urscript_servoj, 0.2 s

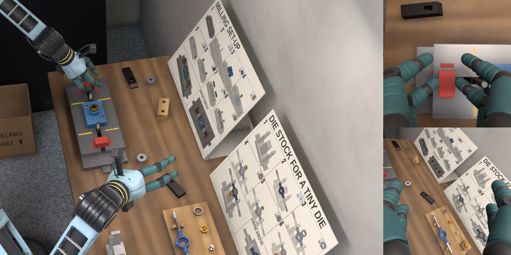R joints 18 33 24 129 -98 91 -132, 465 -246 1199, 63 66 -40, 77 -50 39, 112, tips 19 -66 131, 19 66 131, -19 66 131, -19 -66 131. L joints 83 86 -107 135 -139 56 -25, 433 298 935, 53 0 -85, 0 -100 0, 36, tips 19 26 131, 19 -26 131, -19 -17 130, -19 17 130. Torso joints 743. Base. Camera 224 -1083 2387, 24 60 -76, 96 -28 8
servoj([0.3169, 0.5781, 0.4268, 2.2430, -1.7106, 1.5911, -2.3036]) # right
rq_move(0) # right
set_thumb([0.019, -0.066, 0.131]) # right
set_index([0.019, 0.066, 0.131]) # right
set_middle([-0.019, 0.066, 0.131]) # right
set_ring([-0.019, -0.066, 0.131]) # right
servoj([1.4407, 1.5027, -1.8668, 2.3606, -2.4181, 0.9832, -0.4332]) # left
rq_move(174) # left
set_thumb([0.019, 0.026, 0.131]) # left
set_index([0.019, -0.026, 0.131]) # left
set_middle([-0.019, -0.017, 0.130]) # left
set_ring([-0.019, 0.017, 0.130]) # left
set_torso([0.743])
set_base([0.000, 0.000, 0.0000])

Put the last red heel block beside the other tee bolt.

servoj([1.4304, 1.4908, -1.8719, 2.3428, -2.4206, 0.9701, -0.4233]) # left
set_middle([-0.019, -0.002, 0.123]) # left
set_ring([-0.019, 0.002, 0.123]) # left
set_base([0.000, 0.000, 0.0001])
